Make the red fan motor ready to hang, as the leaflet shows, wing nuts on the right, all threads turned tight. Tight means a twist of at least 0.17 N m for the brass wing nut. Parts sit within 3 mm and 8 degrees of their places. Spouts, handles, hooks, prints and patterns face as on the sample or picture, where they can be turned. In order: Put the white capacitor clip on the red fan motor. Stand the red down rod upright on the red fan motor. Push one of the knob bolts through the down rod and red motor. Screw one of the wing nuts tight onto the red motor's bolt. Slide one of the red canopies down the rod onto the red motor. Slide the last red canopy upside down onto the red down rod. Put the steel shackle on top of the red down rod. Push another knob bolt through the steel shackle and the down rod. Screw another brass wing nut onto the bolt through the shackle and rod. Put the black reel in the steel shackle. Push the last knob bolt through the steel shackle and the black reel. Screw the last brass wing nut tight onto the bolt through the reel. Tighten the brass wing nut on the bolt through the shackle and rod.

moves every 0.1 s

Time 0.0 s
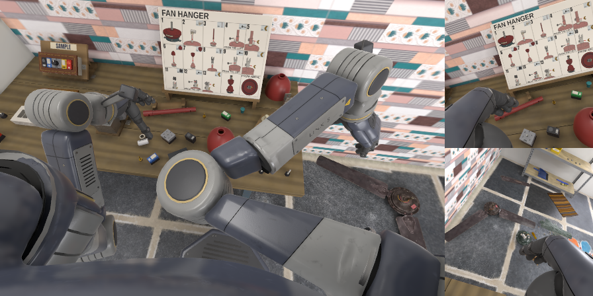C561 R575608321491596525594517470096t515488623i521606624m504606625r487607622l472604602e491572273 L450612337533594508513504401096t515512623i521394624m504394625r487393622l472396602e426626261 E511561

R501500499 L501499499
hold
R501498500501499500500
R502497502
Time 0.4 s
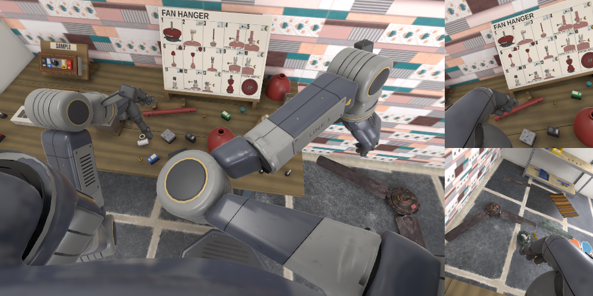C561 R575608322491596525594517471096t515488623i521606624m504606625r487607622l472604602e491572273 L450611338533594508513504401096t515512623i521394624m504394625r487393622l472396602e426626261 E511561

R503495504502498499500e504506503
R503493506502496499500e504509503
R504492508503494498500e506509504
R504490511504493498500e507511505
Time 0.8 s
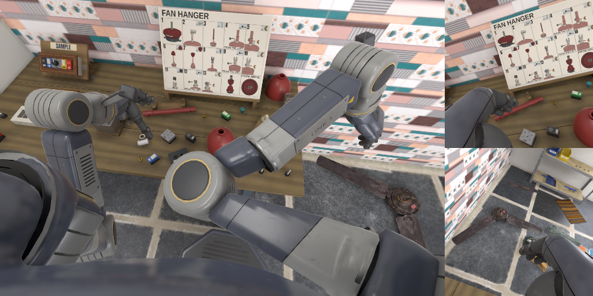C561 R576605325491596528596516477096t515488623i521606624m504606625r487607622l472604602e493575274 L450612338533594508513504401096t515512623i521394624m504394625r487393622l472396602e426626261 E511561

R504487512504492497500e509513506
R503486514504491496500e510513506
R503484516504489496500e509514506
R502482517504487495500e512516507
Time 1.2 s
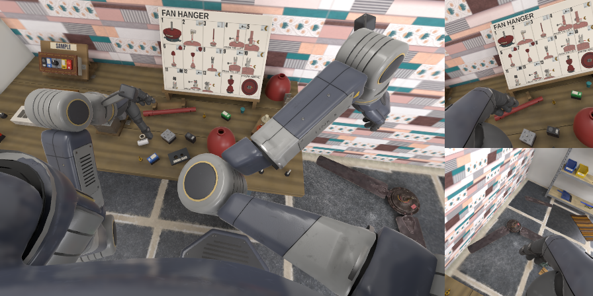C561 R577598333492594532599510494096t515488623i521606624m504606625r487607622l472604602e496580277 L450611338533594508513504401096t515512623i521394624m504394625r487393622l472396602e426626261 E511561

R500482517504485494500e514518506
R497481518503483492500e515519505
R495481519502482491500e517521506
R492482519501480490500e518522505
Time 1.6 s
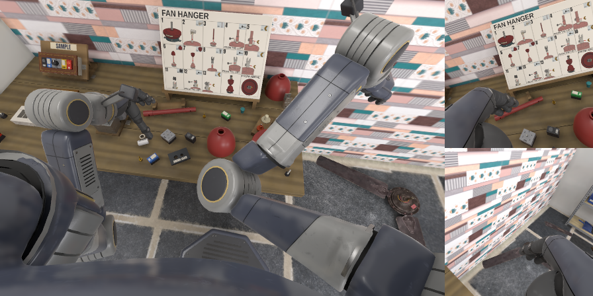C561 R576591341495594534599500517096t515488623i521606624m504606625r487607622l472604602e503589279 L450612338533594508513504401096t515512623i521394624m504394625r487393622l472396602e426626261 E511561

R488483519501477488500e520522504
R484485518499475486500e522523502
R480489517497473485500e524523501
R476494515495472484500e525523500
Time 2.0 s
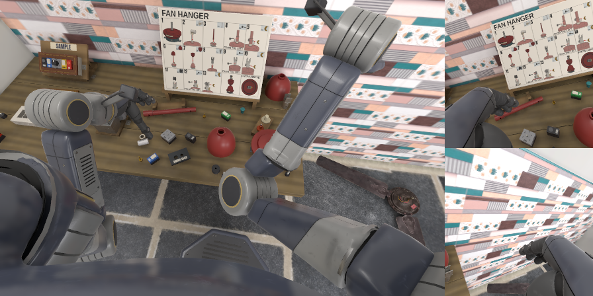C561 R567584350504595530579479557096t515488623i521606624m504606625r487607622l472604602e513599280 L450612337533594508513504401096t515512623i521394624m504394625r487393622l472396602e426626261 E511561

R473499513494471482500e526523499
R472503510493471482500e527522498
R472505506493472482500e528520497
R474506503493474482500e529517497
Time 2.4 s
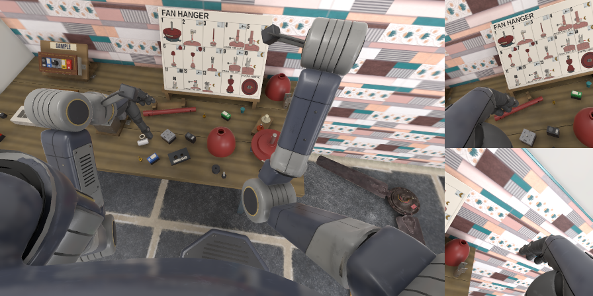C561 R557585354518595524545470584096t515488623i521606624m504606625r487607622l472604602e524609279 L450611337533594508513503401096t515512623i521394624m504394625r487393622l472396602e426626261 E511561

R478505501494477483500e529514499
R483502499497480484500e529511500
R488497498499484485500e529509502
R493492498501488486500e529505504
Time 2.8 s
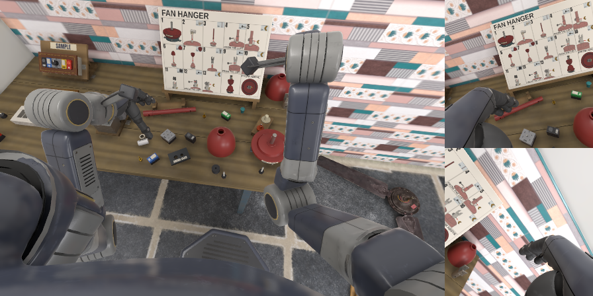C561 R549586355537589527506469595096t515488623i521606624m504606625r487607622l472604602e537614279 L450611337533594508513504401096t515512623i521394624m504394625r487393622l472396602e426626261 E511561

R496490497503490488500e529503504
R497490496504492488500e530502503
R497492495504493488500e530502502
R496496494503492488500e530501501
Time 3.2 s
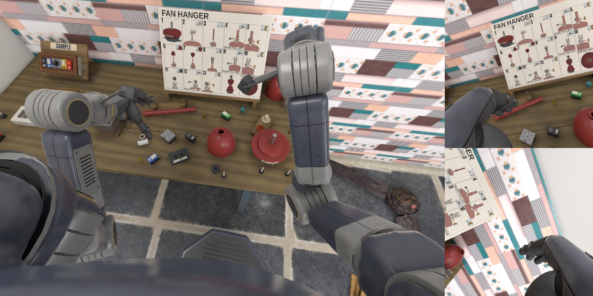C561 R547582354548580536490465593096t515488623i521606624m504606625r487607622l472604602e550615280 L450612337533594508513504401096t515512623i521394624m504394625r487393622l472396602e426626261 E511561

R496501492501492488500e531501499
R496506492500492488500e531500498
R495509492499491489500e532499497
R496512494497490491500e534496496
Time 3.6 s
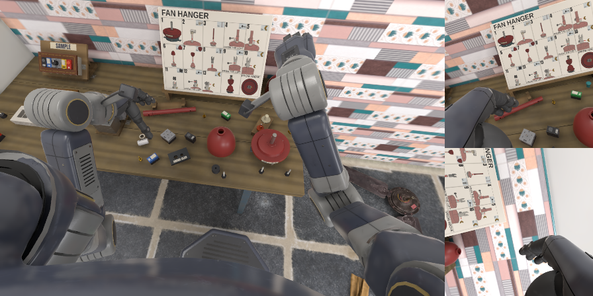C561 R545585351557570544469469590096t515488623i521606624m504606625r487607622l472604602e564615280 L450611337533594508513503401096t515512623i521394624m504394625r487393622l472396602e426626261 E511561

R499514497496489494500e537493496
R503514500496488497500e540490496
R507513503495489501500e542487495
R511512504494490505500e542483493
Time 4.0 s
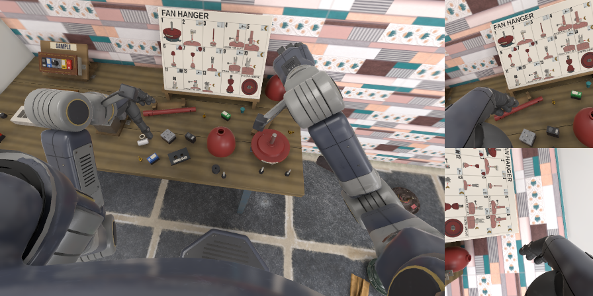C561 R546590352553570548454476586096t515488623i521606624m504606625r487607622l472604602e581611278 L450611337533594508513504401096t515512623i521394624m504394625r487393622l472396602e426626261 E511561

R514512503493492507500e542482490
R517512500492493509500e541481486
R519513496492495511500e541480481
R521513491491497512500e539479477
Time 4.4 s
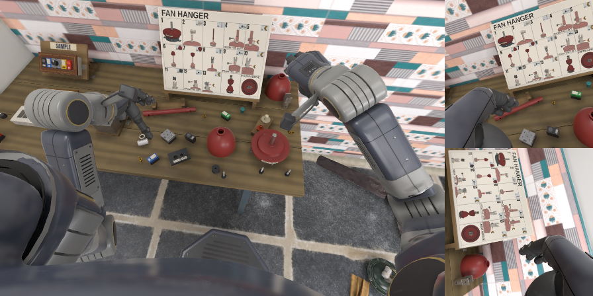C561 R553597352538581544448479583096t515488623i521606624m504606625r487607622l472604602e600603271 L450611337533594508513504401096t515512623i521394624m504394625r487393622l472396602e426626261 E511561

R521514487490498513500e535479474
R522514484489500514500e532479471
R522513482489502515500e529479468
R521511480489503516500e526479466
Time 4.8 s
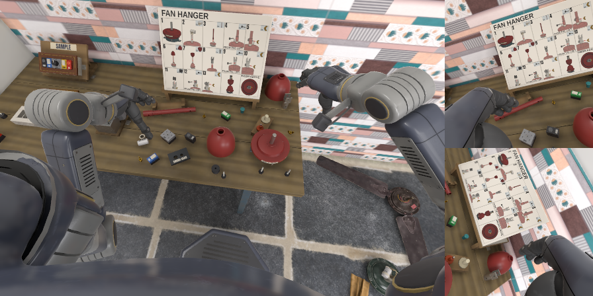C561 R561603346520593530452482586096t515488623i521606624m504606625r487607622l472604602e614593258 L450611337533594508513504401096t515512623i521394624m504394625r487393622l472396602e426626261 E511561

R521510478489505516500e522480465
R521508477490507516500e518480465
R519506476491508517500e515481463
R518505477491509517500e512481465
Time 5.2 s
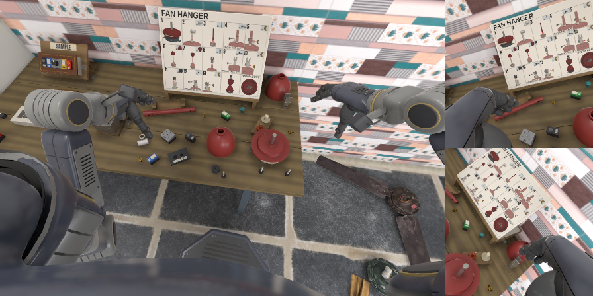C561 R571608334494599514468485593096t515488623i521606624m504606625r487607622l472604602e622584242 L449611338533594508513504401096t515512623i521394624m504394625r487393622l472396602e425626261 E511561

R517503478492510516500e508481467
R517501480493510516500e505482468
R516499481493511515500e503485470 L499500499
R515498482494511514500e501486472
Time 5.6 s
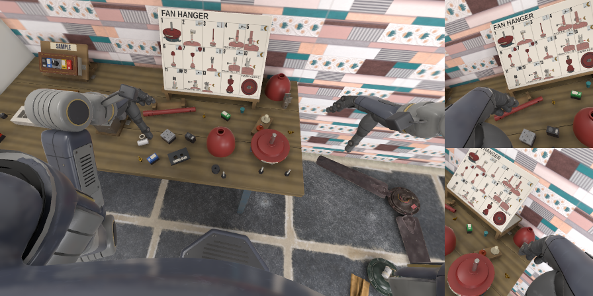C560 R577608325473596506486490599096t515488623i521606624m504606625r487607622l472604602e625577227 L449611338532594508513504401096t515512623i521394624m504394625r487393622l472396602e425626261 E511561

R514498483495511514500e500484472
R513497485496511513500e498487475
R512497487497510512500e497488478
R511497488497509510500e497489480
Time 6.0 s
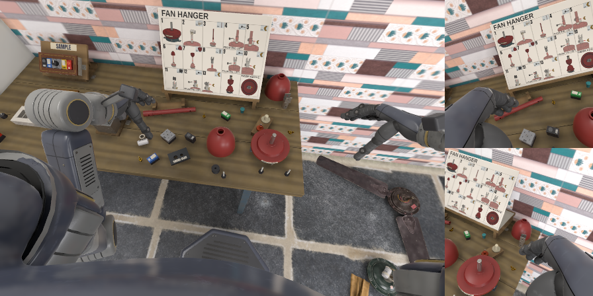C560 R583607319455589506504495600096t515488623i521606624m504606625r487607622l472604602e624571215 L449611338532594508513504401096t515512623i521394624m504394625r487393622l472396602e425626261 E511561

R511497490497509509500e497490483
R509497491498508508500e497491484
R507497493499507506500e497493488
R506497494499505505500e497496491
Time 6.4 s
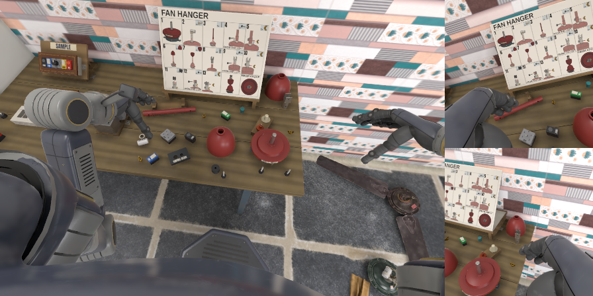C560 R586605317447584509515498599096t515488623i521606624m504606625r487607622l472604602e622567208 L449611338533594508513503401096t515512623i521394624m504394625r487393622l472396602e425626262 E511561

R504498495499504504500e498495493
R503499496500503503500
R501499498500501501500
hold
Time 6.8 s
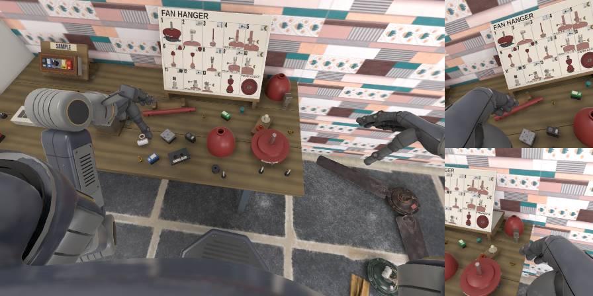C560 R588605315444582511519500598096t515488623i521606624m504606625r487607622l472604602e621566206 L449611338532594508513504401096t515512623i521394624m504394625r487393622l472396602e425626262 E511561

hold
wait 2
R498499498
hold
hold
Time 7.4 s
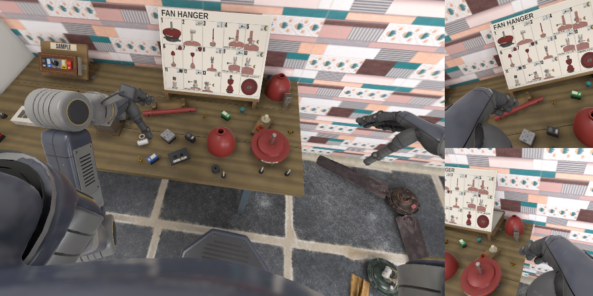C560 R587605315444582511519500598096t515488623i521606624m504606625r487607622l472604602e621566206 L449611338532594508513504401096t515512623i521394624m504394625r487393622l472396602e425626262 E511561

hold
R499501499 L499502499
R499507499e500506500 L499508499e501508500
R500513499e500514500 L500514499e499515501
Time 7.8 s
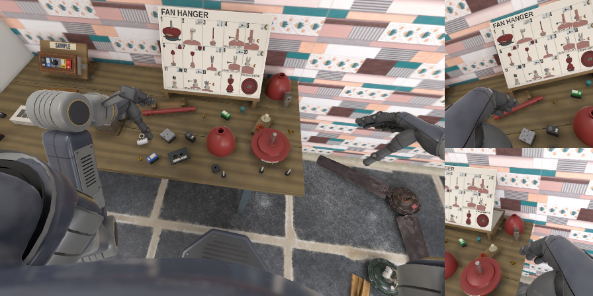C560 R587606315444582511519500598096t515488623i521606624m504606625r487607622l472604602e621566206 L449612338532594508513504401096t515512623i521394624m504394625r487393622l472396602e426626261 E511561

R500518499e500520500 L500519499e499519500
R499523499e500522500 L499523499e505522497
R499525499e500523500 L499525499e507523496
R500522499e500522500 L499522499e503521498
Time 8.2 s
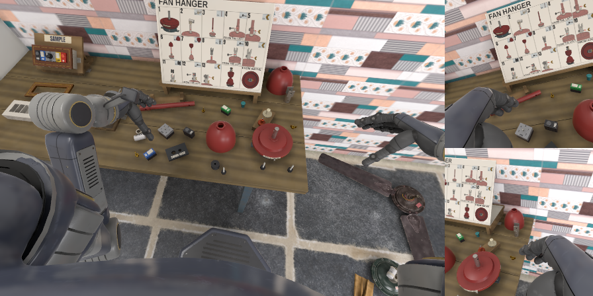C560 R587607315444582511519500598096t515488623i521606624m504606625r487607622l472604602e621566206 L450613338533594508513503401096t515512623i521394624m504394625r487393622l472396602e428626260 E511561

R500519499e500520500 L499519499e500520500
R499519499e500520500 L499519499e500520500
R499518499e500519501 L499518499e498519501
R499518499e500519501 L499518499e498519501
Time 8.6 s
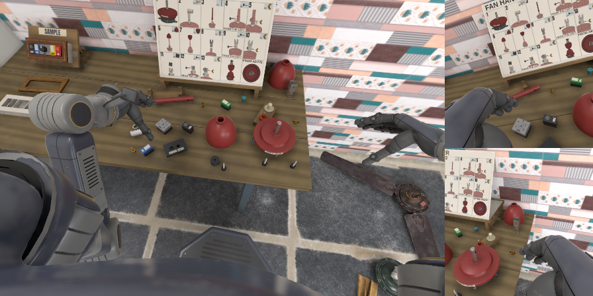C560 R588607315444582511519500598096t515488623i521606624m504606625r487607622l472604602e621566206 L449613338532594508513504401096t515512623i521394624m504394625r487393622l472396602e428626260 E511561

R499519499e500519500 L499519499e499520500
R499519499e500519500 L499519499e499520501
R499519499e500520500 L499520500e500520501
R499519499e500520501 L500520500e500520500
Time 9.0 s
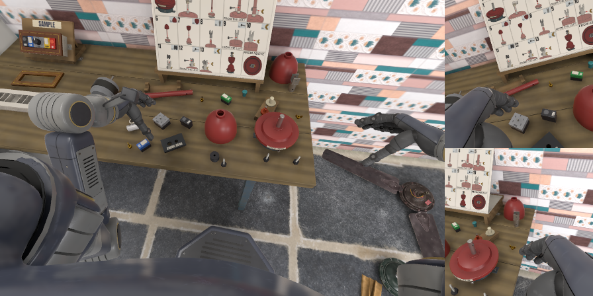C560 R587607315444582511519500598096t515488623i521606624m504606625r487607622l472604602e621566206 L449613338532594508513504401096t515512623i521394624m504394625r487393622l472396602e428626260 E511561

R499519499e500519501 L500519499e499520500
R500519499e500519501 L499519499e499520500
R500516499e501518501 L499517499e496519502
R499511500e501515501 L499512499e490515506
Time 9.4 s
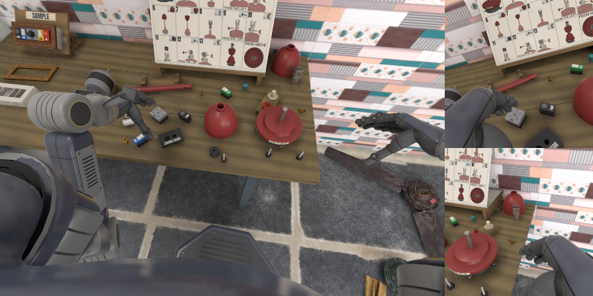C560 R588606315444582511519500598096t515488623i521606624m504606625r487607622l472604602e621566206 L449612338533594508513504401096t515512623i521394624m504394625r487393622l472396602e427626260 E511561

hold
R499500499
hold
hold
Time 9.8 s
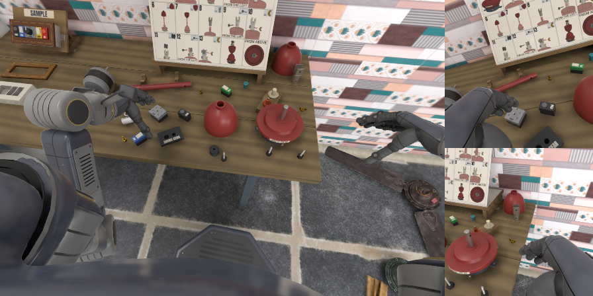C560 R587605315444582511519500598096t515488623i521606624m504606625r487607622l472604602e622566206 L449611338532594508513504401096t515512623i521394624m504394625r487393622l472396602e425626262 E511561

hold
E500499
E494486
E482459
E468431
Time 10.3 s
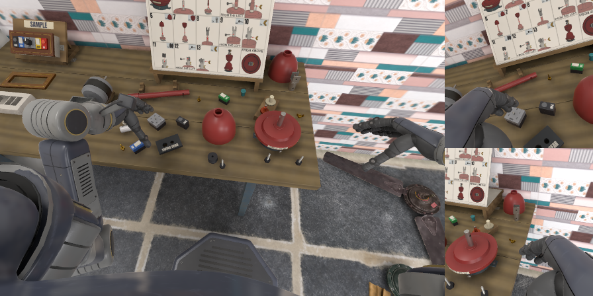C559 R586606316444582510518500598096t515488623i521606624m504606625r487607622l472604602e622566207 L448612336532594508514504401096t515512623i521394624m504394625r487393622l472396602e425627260 E510559

E461414
E464420
E476445
hold
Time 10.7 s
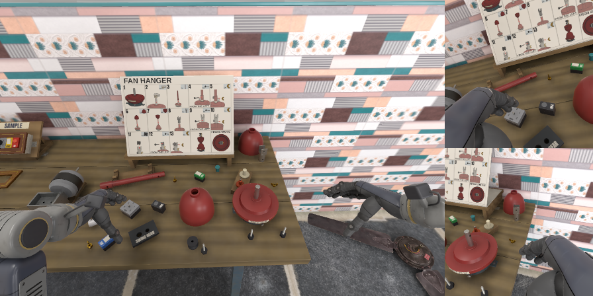C539 R573612323443582502503500600096t515488623i521606624m504606625r487607622l472604602e624573221 L433618323531594513529504404096t515512623i521394624m504394625r487393622l472396602e422633244 E502540

hold
hold
hold
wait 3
Li499500500m500505500r500501500
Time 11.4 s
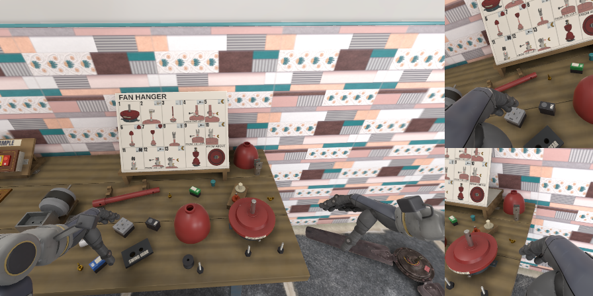C536 R571613324443582500501500600096t515488623i521606624m504606625r487607622l472604602e624574224 L431620321530594514532504405096t515512623i521394624m504394625r487393622l472396602e421634241 E500536

Li497500500m500529496r500518501l500505503
Li495500500m501554477r501547490l503533506
Li495500500m502554460r502563461l507560489
Lm502533455r502546449l507559460
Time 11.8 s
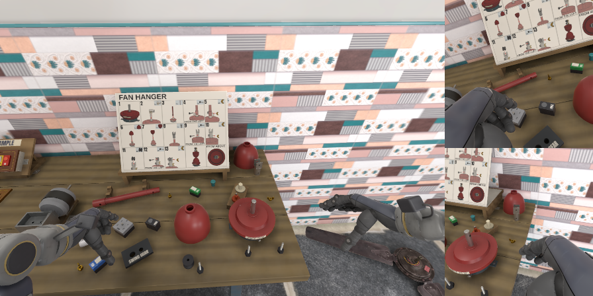C536 R571613324443582500501500600096t515488623i521606624m504606625r487607622l472604602e624574224 L431620321530594514532504405082t515512623i517395624m505436614r488426619l474415609e421634241 E500536

Lm501511470r501520456l502532454
Ll501506468
Lr501500493l500499489
Lr501500498l501500498
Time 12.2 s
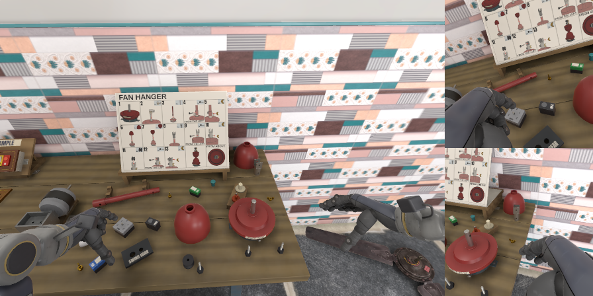C536 R571613324443582500501500600096t515488623i521606624m504606625r487607622l472604602e624574224 L431620321530594514532504405072t515512623i515395624m506456575r489460568l478461562e421634241 E500536

Lm500500499l501500498 B500497501
Lr500500499 B500485505
B501470511
B502459515
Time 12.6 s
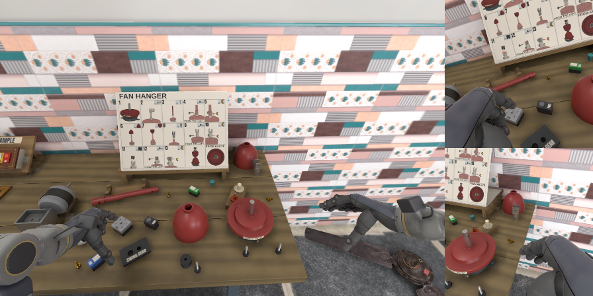C536 R571613324444583500501500600096t515488623i521606624m504606625r487607622l472604602e627574224 L432620321531594514532503405072t515512623i515395624m506456574r490460566l479461560e424634242 E500536

B502457515
B501463513
B500476509
hold
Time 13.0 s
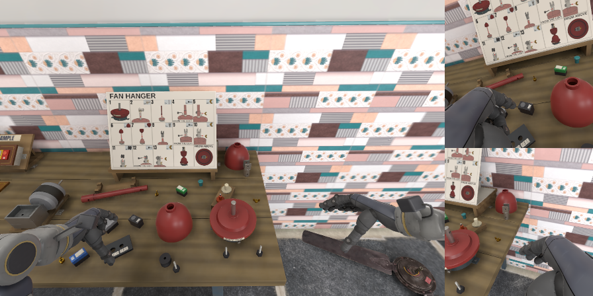C536 R570614324442582500501500600096t515488623i521606624m504606625r487607622l472604602e622574224 L430619321530595514532504405072t515512623i515395624m506456574r490460566l479461560e419634241 E500536

hold
hold
hold
hold
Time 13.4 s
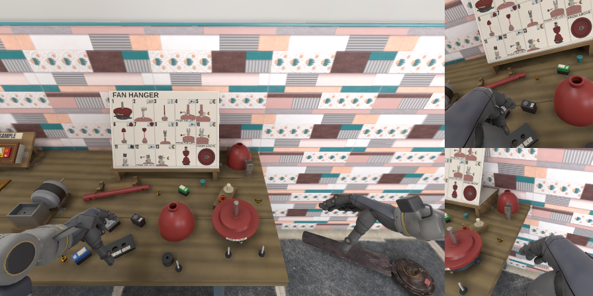C536 R571613324443582500500500600096t515488623i521606624m504606625r487607622l472604602e626574224 L431620321531594514532503405072t515512623i515395624m506456574r490460566l479461560e422634241 E500536

L503499499
hold
hold
hold
